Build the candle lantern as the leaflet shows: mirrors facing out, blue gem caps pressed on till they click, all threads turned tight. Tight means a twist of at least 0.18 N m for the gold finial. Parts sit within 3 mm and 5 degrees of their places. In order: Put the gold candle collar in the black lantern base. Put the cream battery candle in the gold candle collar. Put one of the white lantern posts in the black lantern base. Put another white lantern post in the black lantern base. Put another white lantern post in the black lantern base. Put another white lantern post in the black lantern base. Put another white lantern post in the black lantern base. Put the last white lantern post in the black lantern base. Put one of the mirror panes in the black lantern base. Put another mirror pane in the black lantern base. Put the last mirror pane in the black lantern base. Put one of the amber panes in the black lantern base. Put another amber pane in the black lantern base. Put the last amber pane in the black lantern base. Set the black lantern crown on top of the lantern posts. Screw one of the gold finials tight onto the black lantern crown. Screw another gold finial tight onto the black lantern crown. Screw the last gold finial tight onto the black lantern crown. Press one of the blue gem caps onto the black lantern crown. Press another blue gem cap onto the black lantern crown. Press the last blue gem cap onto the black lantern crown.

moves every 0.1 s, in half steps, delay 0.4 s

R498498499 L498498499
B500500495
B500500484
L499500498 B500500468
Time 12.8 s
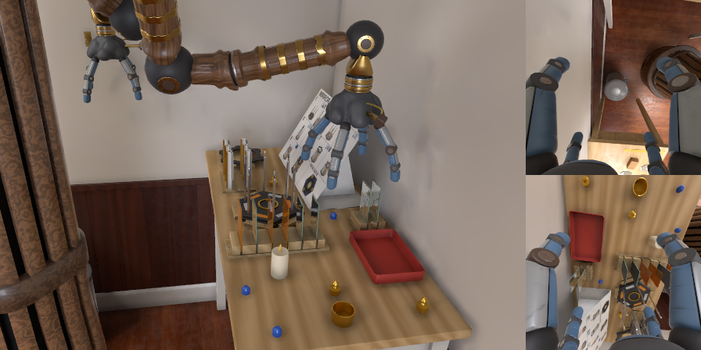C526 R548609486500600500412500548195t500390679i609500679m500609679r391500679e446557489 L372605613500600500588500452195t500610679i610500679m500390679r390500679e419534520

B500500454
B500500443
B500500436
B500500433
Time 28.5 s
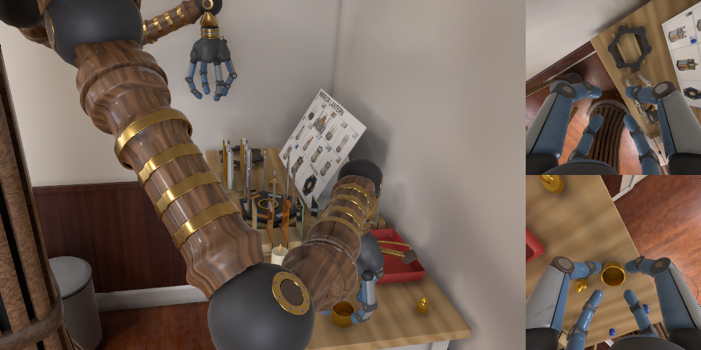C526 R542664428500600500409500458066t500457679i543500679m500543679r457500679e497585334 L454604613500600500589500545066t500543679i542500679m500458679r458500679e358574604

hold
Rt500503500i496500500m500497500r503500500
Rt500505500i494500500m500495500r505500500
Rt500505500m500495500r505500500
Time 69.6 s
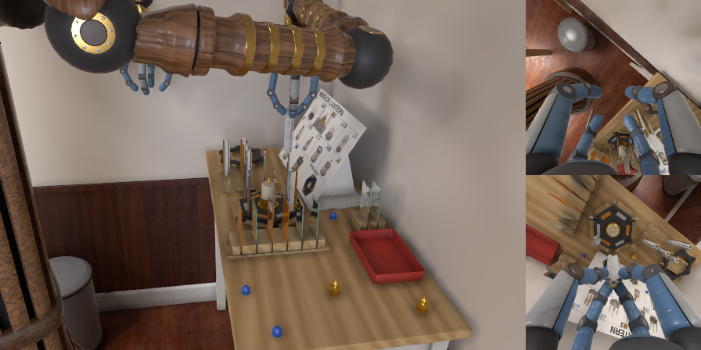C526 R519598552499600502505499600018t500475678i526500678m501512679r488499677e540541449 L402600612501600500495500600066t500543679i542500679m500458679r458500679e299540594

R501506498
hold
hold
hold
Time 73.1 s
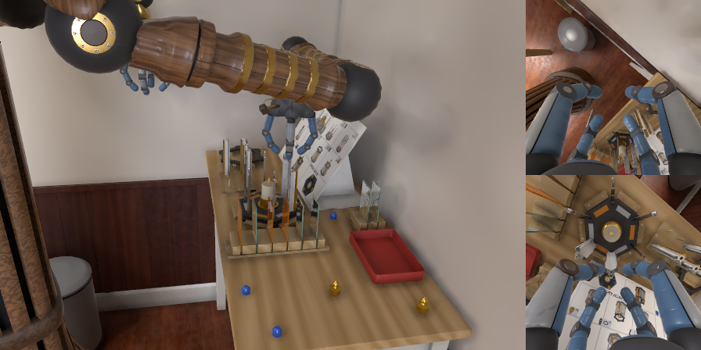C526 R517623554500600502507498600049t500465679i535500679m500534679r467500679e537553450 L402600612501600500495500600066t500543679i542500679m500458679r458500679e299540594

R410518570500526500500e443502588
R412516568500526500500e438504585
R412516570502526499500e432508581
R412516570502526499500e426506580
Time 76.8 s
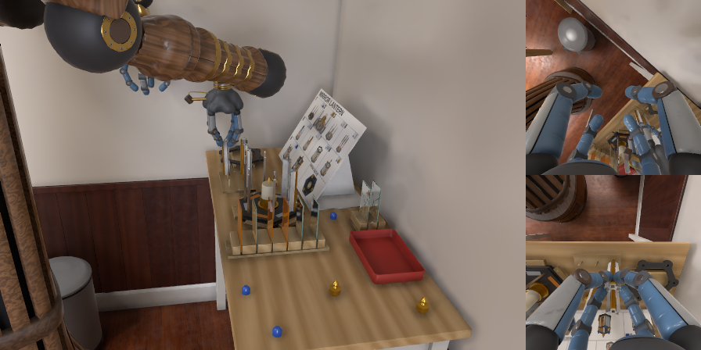C526 R465640597500600500557500582022t500486680i513500680m500527679r471500679e496560497 L402600612501600500495500600066t500543679i542500679m500458679r458500679e300540595

R501474496i477500484m498475486
R499450496t500515491e504472507
R500422494500498500500m497476487e512460505
R506402486500494500500e521456500
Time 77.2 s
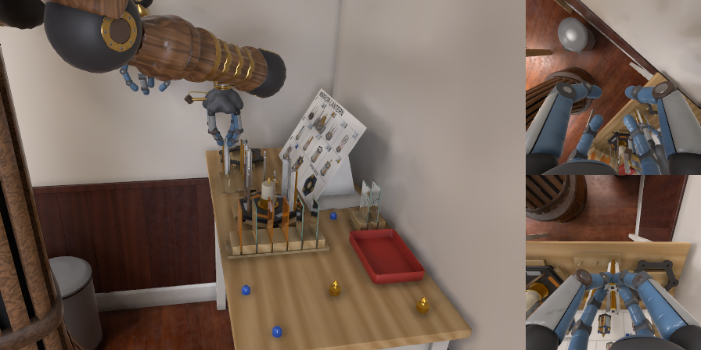C526 R465640597500600500557500582017t500487677i510500678m502524678r473499678e496560497 L402600612501600500495500600066t500543679i542500679m500458679r458500679e300540595

R514398469498484501500e534456488
R524402453498474501500e545460476
R534414433498464501500i478499485m496476487r526502486e559466460
R544428418498454501500e566476447
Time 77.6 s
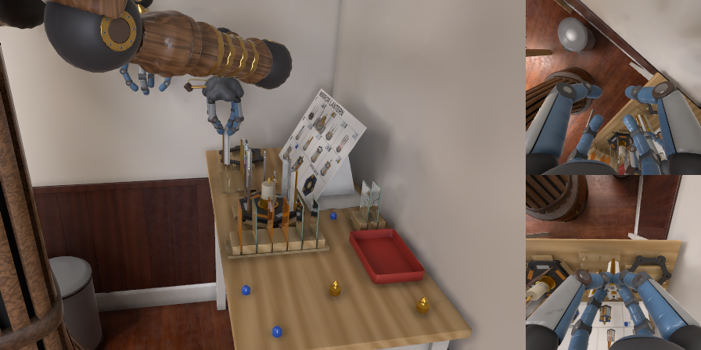C526 R466624596500600501555499584017t500487677i510501677m501524678r473499678e501552496 L402600612501600500495500600066t500543679i542500679m500458679r458500679e300540594

R549444406498448501500e569484436
R554456401496444501500e568484428
R556468394496440501500m495476486e568486419
R557474391496438501500
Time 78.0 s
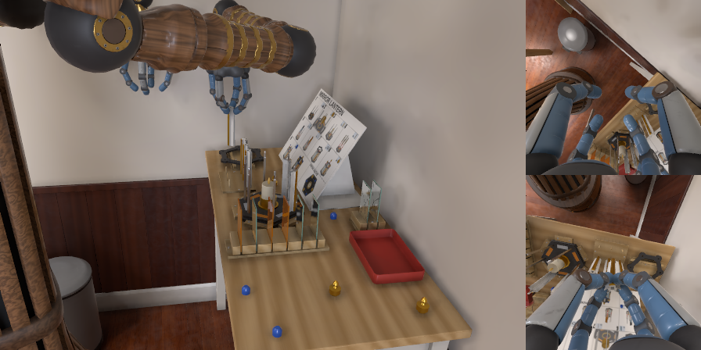C526 R473605582500600501530499595017t500487677i510500677m501524678r473499678e515545486 L402600612501600500495500600066t500543679i542500679m500458679r458500679e300540594

R559478389496436501500
R559480389496436501500e554488402
R559482389498438501500e555454396
R559482389498438499500e548454394
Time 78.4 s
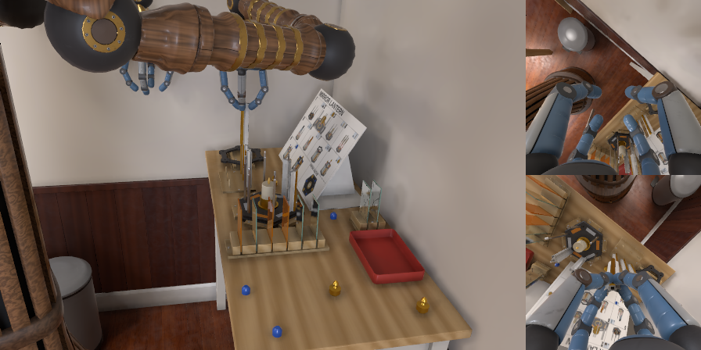C526 R485598560500600501486499599017t500487677i510500677m501524678r473499678e531542466 L402600612501600500495500600066t500543679i542500679m500458679r458500679e299540594

R557484391496440499500e535478400
R553488403496444501500m494476486r526503485e526492405
R539506428498458501500e514504429
R522524456498474501500e507516454
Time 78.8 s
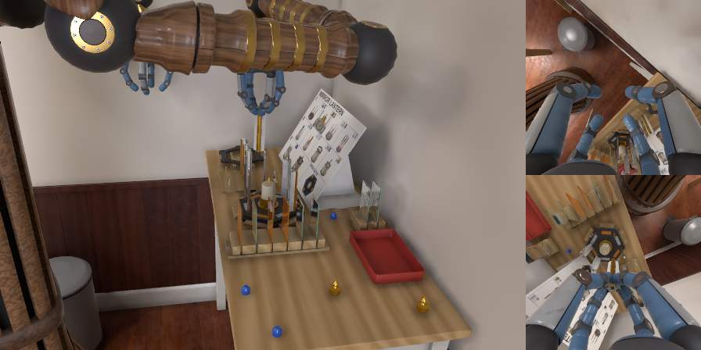C526 R498594535500600501441499581017t500487677i510500677m501524678r473499678e543536441 L402600612501600500495500600066t500543679i542500679m500458679r458500679e299540594

R508526479e501514483
R502514493
R501504498t499514491i479499486r526504485
R501502496
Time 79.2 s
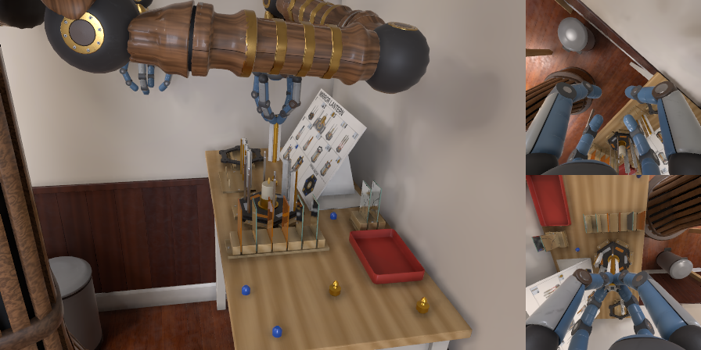C526 R507595519500600501418500558017t500487677i510501677m501524678r473499678e547537424 L402600612501600500495500600066t500543679i542500679m500458679r458500679e299540594

hold
hold
hold
R499498498
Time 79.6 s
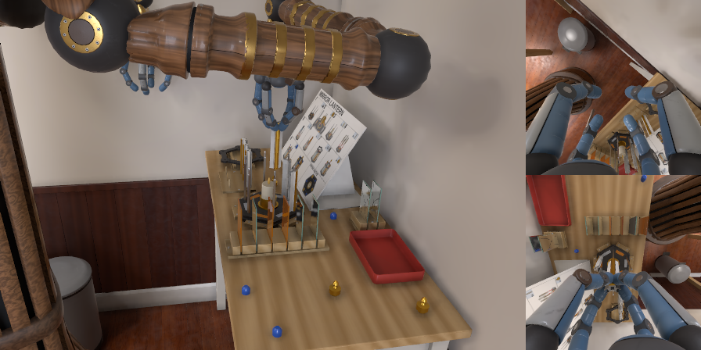C526 R507597519500600500418500557017t500487677i510501677m501524678r473499678e547538423 L402600612501600500495500600066t500543679i542500679m500458679r458500679e299540594

Rt499514492i480499487m493475486
R495500497502504499500
R493500498506510498500
hold
R499502496
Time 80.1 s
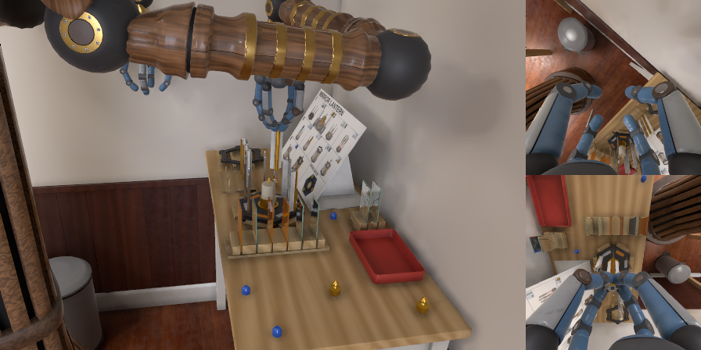C526 R507597519500600500418500557017t500488677i510501677m501524678r473499678e547538423 L402600612501600500495500600066t500543679i542500679m500458679r458500679e299540594

R501508498
R501512498
R499514496
R499514496t499513492i481498488m493475486r527505485
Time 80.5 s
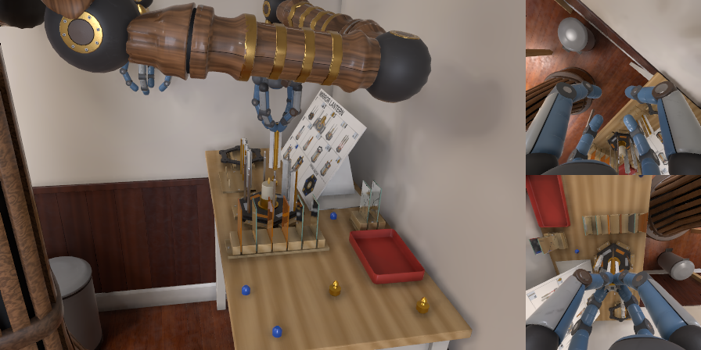C526 R506598519501600502421499561017t500487678i510501677m500524678r473499678e547539422 L402600612501600500495500600066t500543679i542500679m500458679r458500679e299540594

hold
hold
hold
R499520498
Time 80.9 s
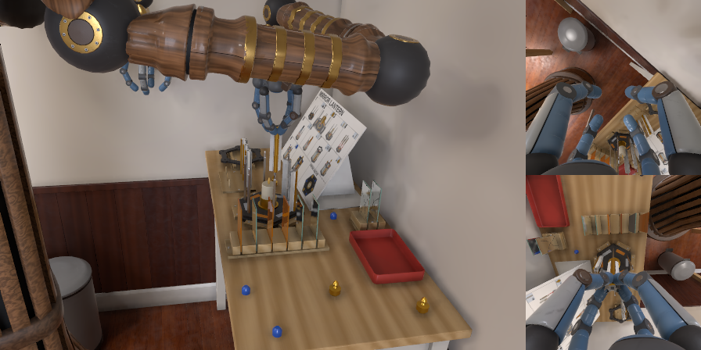C526 R506601519501600502421499561017t500487678i510501678m500524678r473499678e547541422 L402600612501600500495500600066t500543679i542500679m500458679r458500679e299540594

R499544498
R501564496
R501576496t499513492i482499488m492475485r527505484e493540496
R499582496e493538496
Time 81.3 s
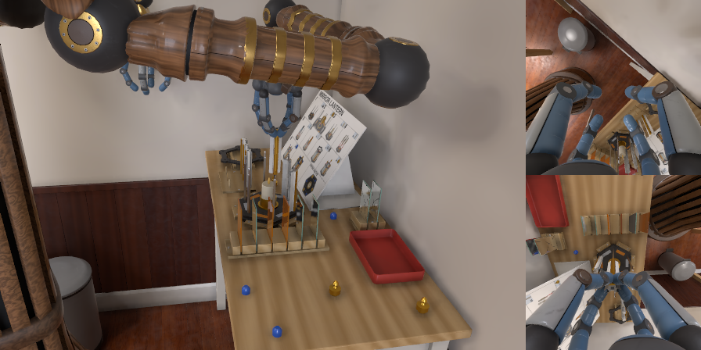C526 R507602519501600502421499561017t500487678i510500678m500524678r473499678e547542422 L402600612501600500495500600066t500543679i542500679m500458679r458500679e299540594

R499580496e491540497
R497576497e489540499
R499566496
R499548496
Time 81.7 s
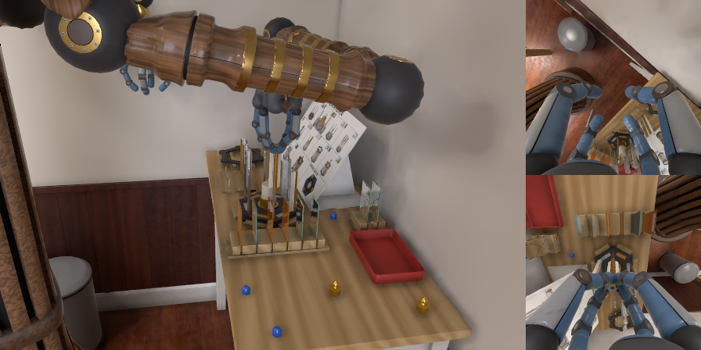C526 R507618519500600501421499561017t500487678i510500678m500524678r473499678e545550421 L402600612501600500495500600066t500543679i542500679m500458679r458500679e299540594

R499528498
R499516498
R499508496t499508495i490498494m492482490r521506488
R499504496t499507496r521506489
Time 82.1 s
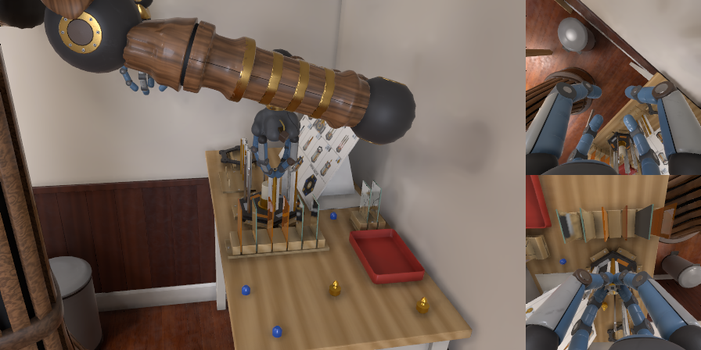C526 R507634519500600501420499561017t500487677i510501678m500524678r473499678e543558420 L402600612501600500495500600066t500543679i542500679m500458679r458500679e299540594

Rt499508496m493481490
Rt499509495i489498493m493479488r524506486
Rt499511494i486499492m493477487r527506485
Rt499513493i483499490m493475485r529506483
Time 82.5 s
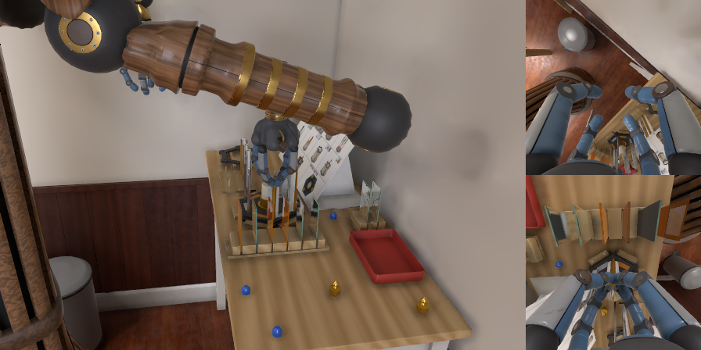C526 R506637519501600502421499561018t500487678i510500678m500525678r473499678e543560420 L402600612501600500495500600066t500543679i542500679m500458679r458500679e299540594

Rt499513492i482499489m492474484r528506483
Rt499510494i487499492m496480489r521504488
R499500498t500503498i496499498m498493497r508502497
R499498498t500499500i501500500m500501500r499500500
Rt500498500i502500500r499500500
Rt500498500i502500500m500502500r499500500
Rt500498500i502500500m499502500r498500500
Rt500493500i507500500m499506500r495501500
Rt500485500i518500500m499512500r487501500
R499494498t500484501i519500501m500512501
R499476498m500507501r492500501
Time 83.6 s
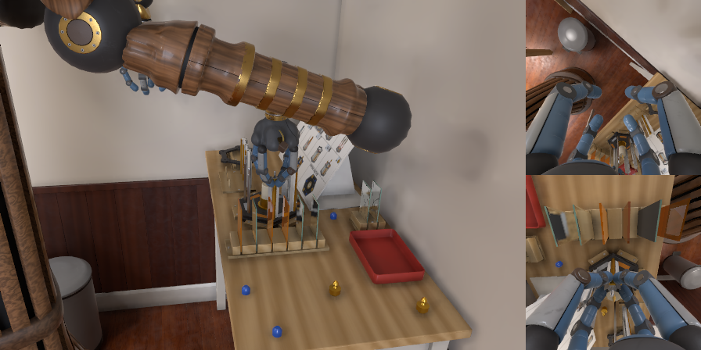C526 R506637519501600502421499561023t500484678i513500678m501527678r470499678e543560420 L402600612501600500495500600066t500543679i542500679m500458679r458500679e299540594

R498452501m500501501r499500501
R493428511i503500500m500498500r502500500e509462522
R485416527m500496500r504500500e506456542
R478438552m500496500r505500500e497470566
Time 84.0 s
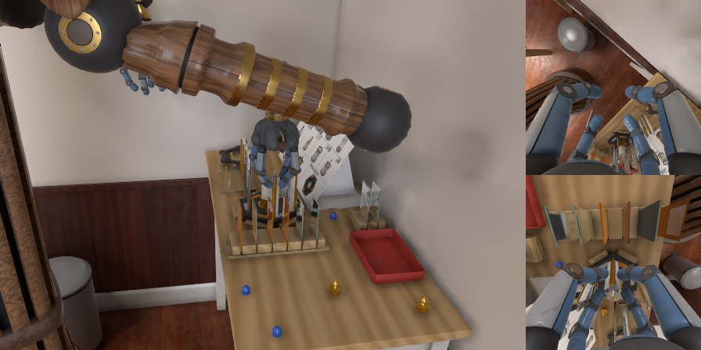C526 R506636519501600502421499561049t500469678i529500678m500538679r459500678e543559420 L402600612501600500495500600066t500543679i542500679m500458679r458500679e299540594

R468472576498498501500r505500500e485484590
R461498595498496501500r505500500e472496609
R455510607e461500616
R453516610500498500500e453500616
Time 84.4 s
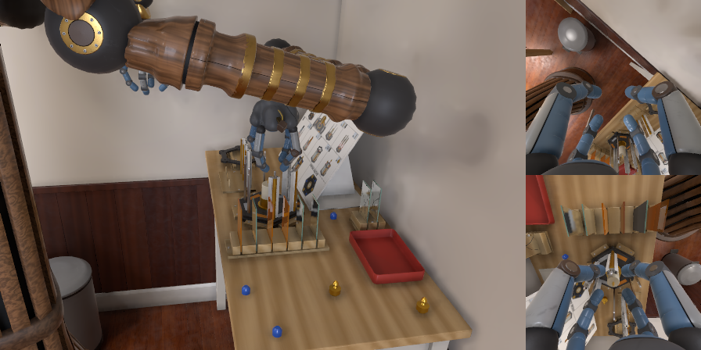C526 R504621524501600502421499561050t500467679i533500679m500536679r461500679e544551429 L402600612501600500495500600066t500543679i542500679m500458679r458500679e299540594

R455516609500496500500e446502612
R455516607e440504606
R457518602502498499500e437504596
R467532579e444510573
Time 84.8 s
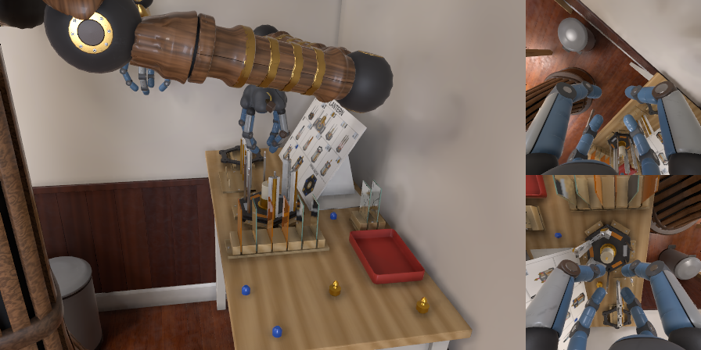C526 R496621547500600500419500559048t500467679i533500679m500534679r466500679e536550454 L402600612500600500495500600066t500543679i542500679m500458679r458500679e300540594

R479550550504498499500e457520546
R492564521e473532521
R499566504e483536505
R501546496e491526498
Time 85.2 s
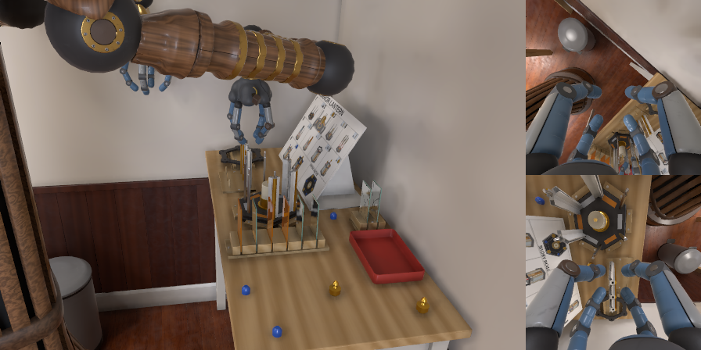C526 R486625570500600498418501557048t500467679i533500679m500534679r466500679e523550475 L402600612500600500495500600066t500543679i542500679m500458679r458500679e300540594

R501520496
hold
R499502496
hold
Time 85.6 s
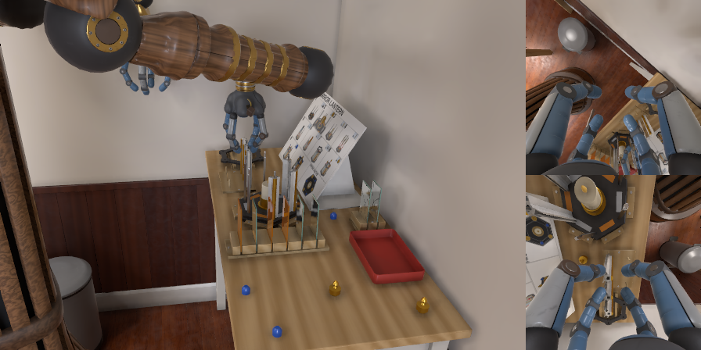C526 R484639575500600499418500557048t500467679i533500679m500534679r466500679e519556478 L402600612501600500495500600066t500543679i542500679m500458679r458500679e300540594

hold
R501498498
hold
Rt500503500i498500500m500496500r503500500
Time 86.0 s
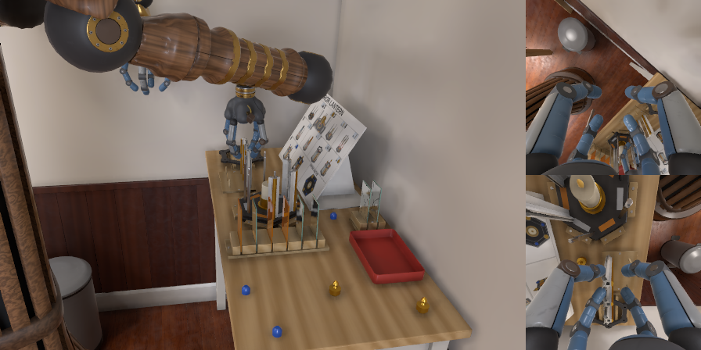C526 R484640575500600500418500557048t500467679i533500679m500534679r466500679e519557477 L402600612501600500495500600066t500543679i542500679m500458679r458500679e299540594

Rt500505500i496500500m500494500r505500500
R501498496t500505500r505500500
Rt500505500i496500501m500494500r506500500
Rt500505500i495500500m500494500r506500500
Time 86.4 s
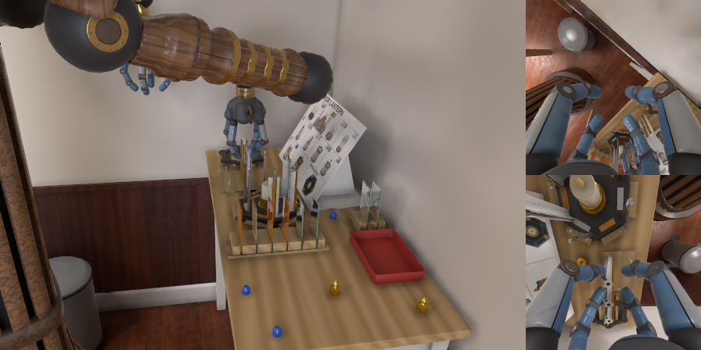C526 R484640575500600500418500557047t500467679i533500679m500533679r467500679e519557477 L402600612501600500495500600066t500543679i542500679m500458679r458500679e299540594

Rt500505500i495500500m500494500r506500500
Rt500500499i494500499m500494499r501500499
Rt500499499i495500500m500494499
Ri495500500m500494500
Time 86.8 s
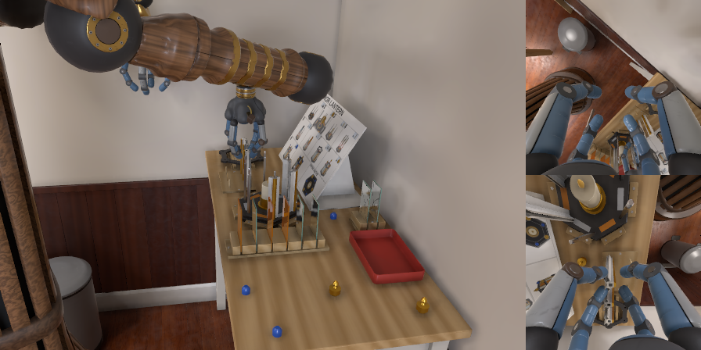C526 R485640575500600500418500557033t500473679i529500679m500526679r472500680e519557477 L402600612501600500495500600066t500543679i542500679m500458679r458500679e299540594

Ri495500500m500495500
Ri495500500m500495500
Ri495500500m500494500
Ri495500500m500494500
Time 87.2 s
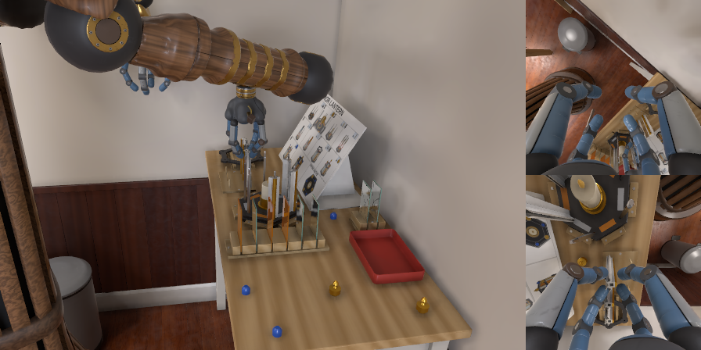C526 R485640575500600500418500557027t500473679i522500679m500520679r473500679e519557477 L402600612501600500495500600066t500543679i542500679m500458679r458500679e299540594

Ri494500500m500494500
Ri494500500m500499499
Ri498500499m500497498
Rt500508496i490500493m500488492r511500495
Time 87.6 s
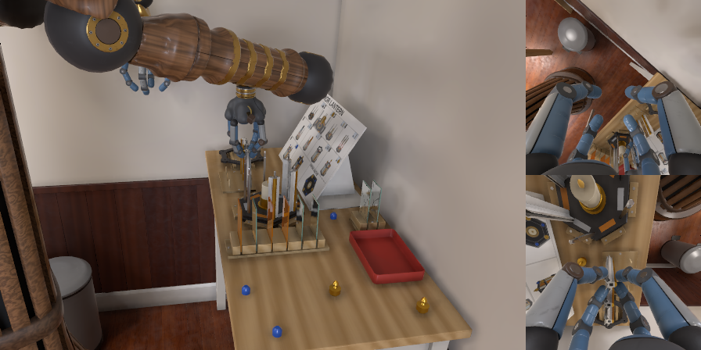C526 R485640575500600500418500557022t500472679i517500679m500514680r473500679e519557477 L402600612501600500495500600066t500543679i542500679m500458679r458500679e299540594

Rt500515493i481499487m500478487r521500490
R499494498t500519490i475500483m500472482r527500485
R499474498m501474483r525499486
R499450496500502500500m501476484r523497487
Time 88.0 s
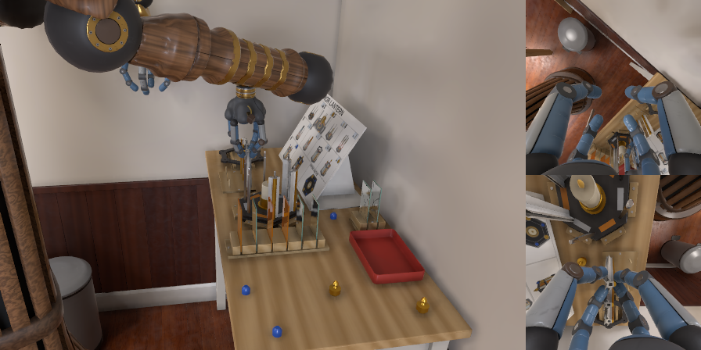C526 R484640575500600500418500557020t500472679i514500679m500512679r473500679e519557477 L402600612501600500495500600066t500543679i542500679m500458679r458500679e299540594

R502424493500510500500r523496487e511462503
R507404489501520502500
R518396482501544502500
R524398474498570501500e521462486
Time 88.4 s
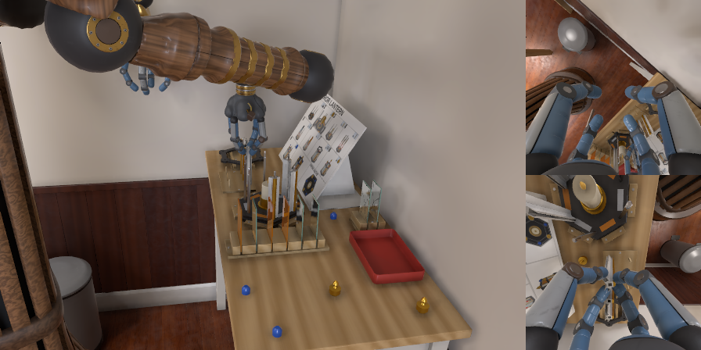C526 R485635575500600500418500557017t500473679i513500678m500510678r476502678e520555477 L402600612501600500495500600066t500543679i542500679m500458679r458500679e299540594

R528406467498584501500i477501485r523495487e522468481
R532416466500590500500e521476479
R533428465498592501500e520478477
R532436466498592501500m501477485r523494487e517480480
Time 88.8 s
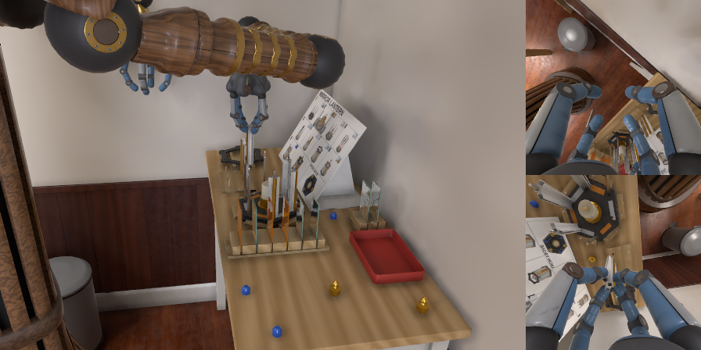C526 R488613572500600501442499581017t500473679i513500678m500510678r476502678e526546474 L402600612501600500495500600066t500543679i542500679m500458679r458500679e299540594

R530448468498588501500e515490479
R528466469498582501500e513498480
R520498475500562500500e509512481
R514522483500542500500t500519490r523493487e504518486
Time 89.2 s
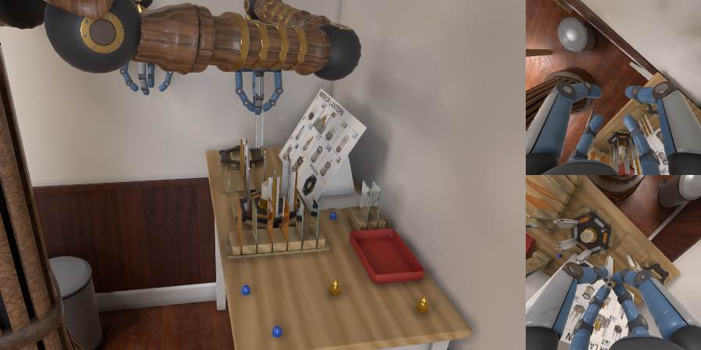C526 R495597565500600501508499600017t500473679i513500678m500510678r476502678e531541467 L402600612501600500495500600066t500543679i542500679m500458679r458500679e299540594

R507524489498522501500
R503512495
R499504496
hold
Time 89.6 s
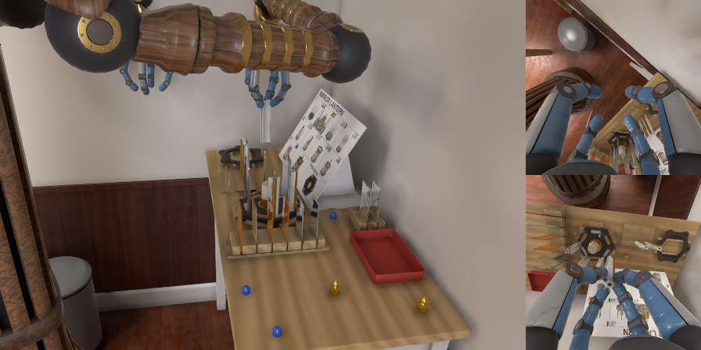C526 R500595560500600501554499584017t500473679i513500678m500510678r476501678e534542462 L402600612501600500495500600066t500543679i542500679m500458679r458500679e299540594

Rm501478486r523492486
hold
hold
R501500498501510502500
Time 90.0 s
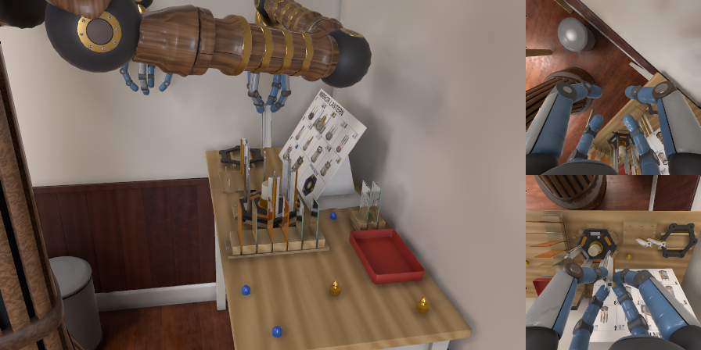C526 R500597559500600500557500582017t500473679i513500678m500510678r476501678e534543462 L402600612501600500495500600066t500543679i542500679m500458679r458500679e299540594

R503502495499518504500
R503502495499514502500t500518490i480502487m502481488r521491488
Rt500517491i482502489m502484490r519491489
R499506498t500515492i485502491m502487492r516491491
R499512496
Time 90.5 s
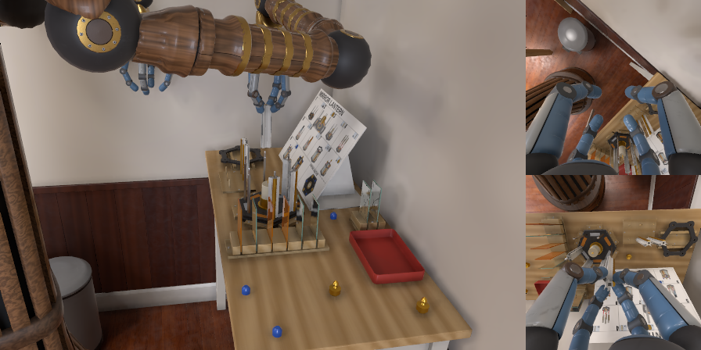C526 R500598559498600499562502578017t500473679i513500678m499510678r475500678e534545461 L402600612501600500495500600066t500543679i542500679m500458679r458500679e299540594

R499514496t500516492i485501491
R501514496m502487493r517492491
Rt500517491i486498492
hold
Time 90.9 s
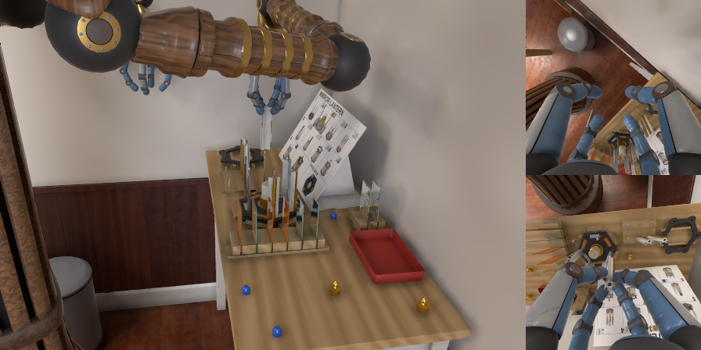C526 R500600559498600499564502577018t500472679i513501678m500510678r475499678e533546461 L402600612501600500495500600066t500543679i542500679m500458679r458500679e299540594

hold
R499520498
R499544498e496520499
R499564496i486497492m501488493r517493491e494530495
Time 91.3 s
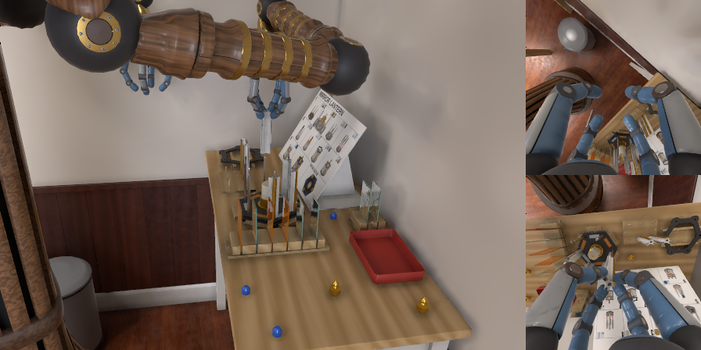C526 R501602559498600499564502577018t500472679i512501678m500510679r475499678e533547461 L402600612501600500495500600066t500543679i542500679m500458679r458500679e299540594

R499574496t500518490i484497490m501485491r520493489e492538494
R499580496t500518491i485497491m501487492r519493490e489542497
R499580496t500519490i483497489m501484490r521493488e489538497
R499576498t499521489i481496488m501482489r524493487
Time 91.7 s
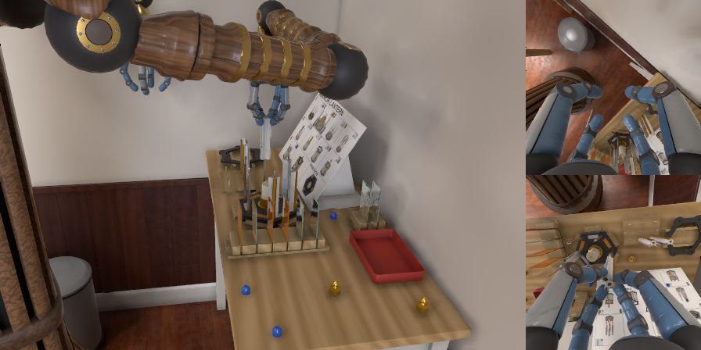C526 R501611559498600499564502577018t500472679i512501678m500510679r475499678e533551460 L402600612501600500495500600066t500543679i542500679m500458679r458500679e299540594

R499566496t499521488i480496487m501481488r525493486
R499548496
R501528496m501482489
R499514496
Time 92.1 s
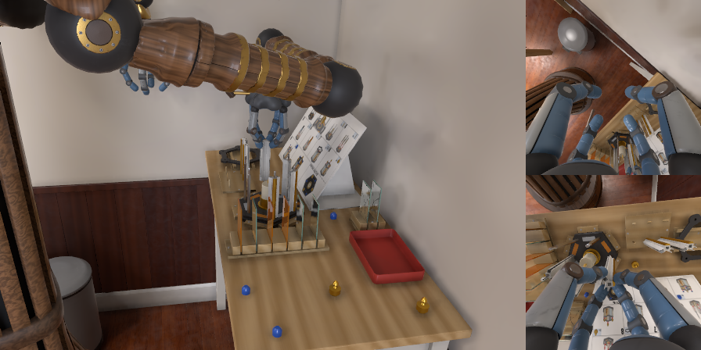C526 R501629559498600499564502577018t500472679i512501678m500509678r475499678e530560459 L402600612501600500495500600066t500543679i542500679m500458679r458500679e299540594

R499508496
R499504496
hold
R501502498
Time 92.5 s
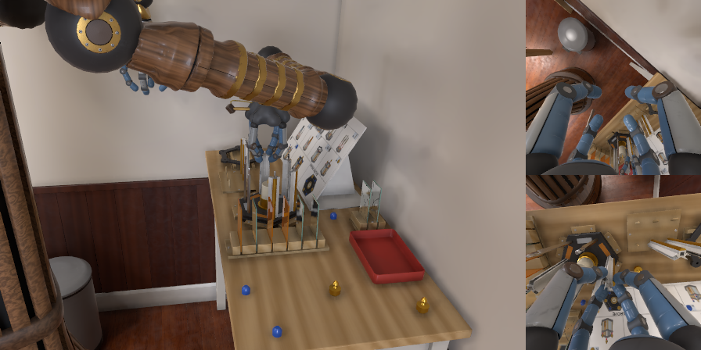C526 R500637559498600499564502577017t500472679i512501678m500509678r475499678e529564459 L402600612501600500495500600066t500543679i542500679m500458679r458500679e299540594

Rt499522488i481495488m501483490
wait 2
R499500496t500511494i490497494m501492495r513496493
Rt500499500i499500500m500499500r501500500
Ri501500500m500501500r499500500
Rt500499500i501500500m500502500r498500500
Rt500499499i502500499m500502499r498499499
Rt500498499i503500499m500503499r498499499
Rt500491500i515499500m500514500r491500500
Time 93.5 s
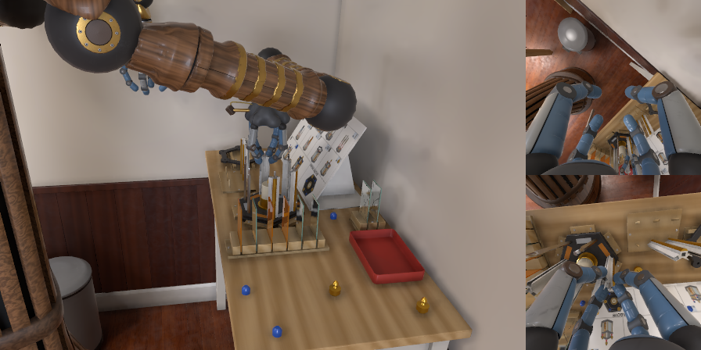C526 R500637559498600499564502577021t500470679i513501678m500510679r474500678e529565459 L402600612501600500495500600066t500543679i542500679m500458679r458500679e300540594

R499494498i521499501m500520501r490500501
R499476498t500495500i517499501m500519501r493500501
R498454501t500501500i509500501r499500501e505474509
R491432513500498500500t500504500i502500501r502500500e502460522
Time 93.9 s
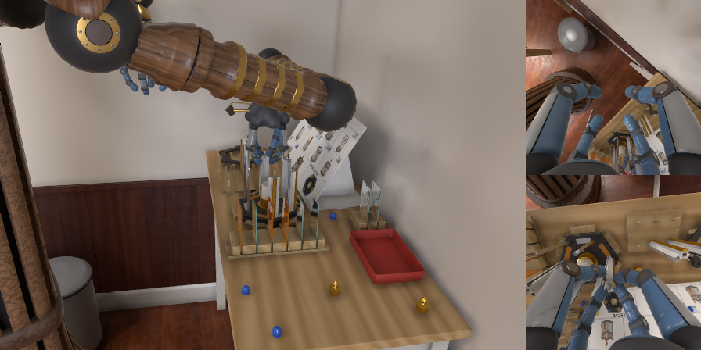C526 R500638559498600499564502577028t500467678i518501677m500514678r471499678e529565458 L402600612501600500495500600066t500543679i542500679m500458679r458500679e299540594

R480422531t500504500e492456542
R462446555500496500500t500503500e471466565
R447476574501494498500e453476581
R440504585501492498500e437486590
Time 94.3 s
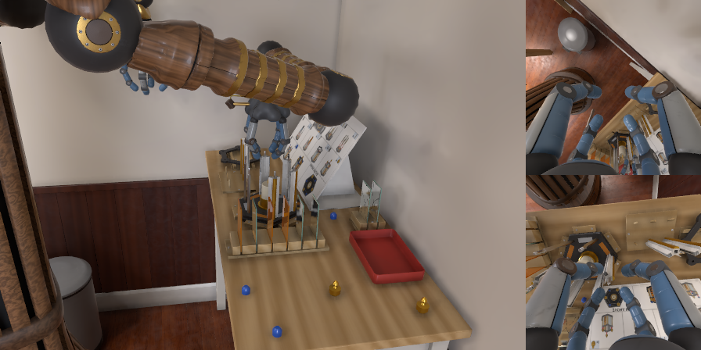C526 R500628561498600500563501577050t500463679i534500678m500533679r465500679e530560460 L402600612501600500495500600066t500543679i542500679m500458679r458500679e299540594

R442522584501492498500e429494586
R454542564503494497500
R470556540504496499500
R486564517
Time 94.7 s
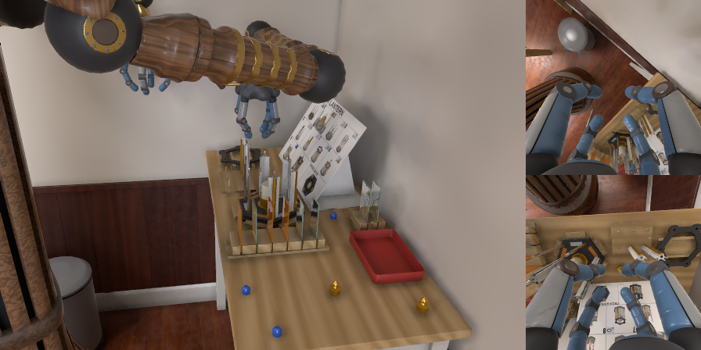C526 R489622577499600499560501580048t500466679i534500679m500533679r466500679e521554477 L402600612500600500495500600066t500543679i542500679m500458679r458500679e299540594

R498564501
R503544495
R501522496
Re497496505
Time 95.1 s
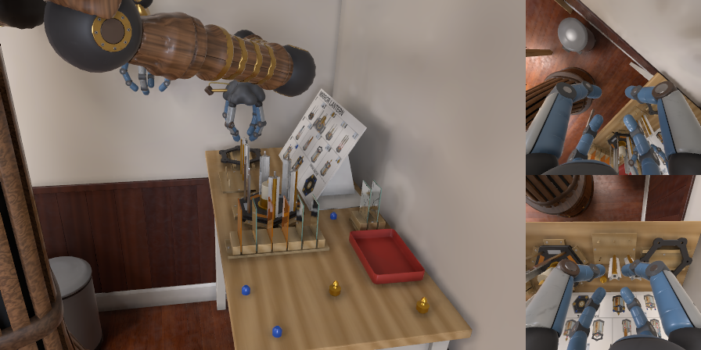C526 R482634588500600499557501582048t500466679i534500679m500533679r466500679e510558487 L402600612501600500495500600066t500543679i542500679m500458679r458500679e300540595

hold
R499498498
hold
hold
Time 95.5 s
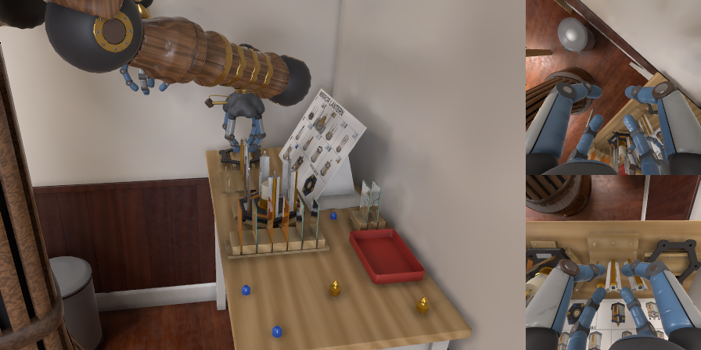C526 R482641587500600500557500582048t500466679i534500679m500533679r466500679e509560486 L402600612501600500495500600066t500543679i542500679m500458679r458500679e300540594

hold
Rt500505500i495500500m500495500r504500500
R501496496
Rt500505500i495500500r504500500
Rt500505500i494500500m500495500r504500500
Rt500505500i495500500m500495500r504500500
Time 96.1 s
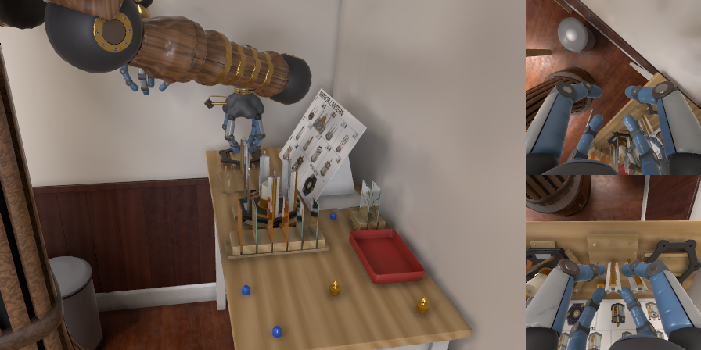C526 R482641588500600500557500582047t500466679i533500679m500533679r466500679e509560486 L402600612501600500495500600066t500543679i542500679m500458679r458500679e300540594

Rt500505500i494500500m500495500r504500500
Rt500505500i494500500m500494500r505500500
Rt500505500i494500500m500499500r500501500
Rt500505500i494500499m500500499
